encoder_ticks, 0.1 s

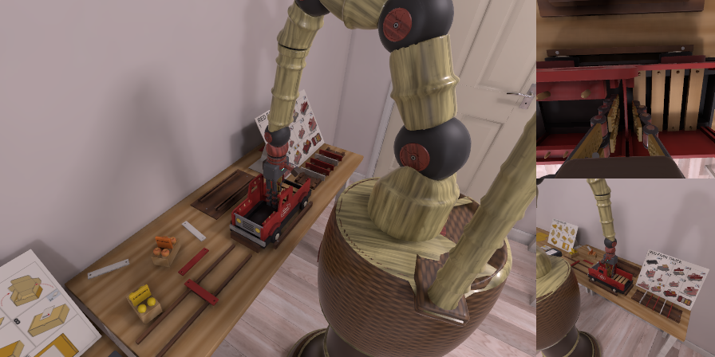R joints 32 26 44 99 0 10 -17, 407 -238 74, 0 0 -100, -26 -97 0, 22. Torso joints 423. Base. Camera 178 557 799, 25 -76 -60, -95 -32 1
2416,2348,2543,3179,2048,2166,1851,22,423,0,0,2048

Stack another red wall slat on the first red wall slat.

2416,2316,2534,3200,2048,2186,1851,22,423,0,0,2048
